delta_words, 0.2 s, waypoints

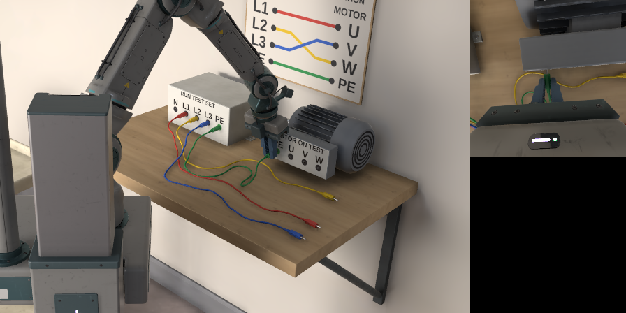R 138 806 1685, 19 96 21, 75 0 -66, 11. Base. Camera 863, 2 44 90, 100 -5 0

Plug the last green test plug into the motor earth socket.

R right 6 away 8 tipaway 0 close 11 B500500500
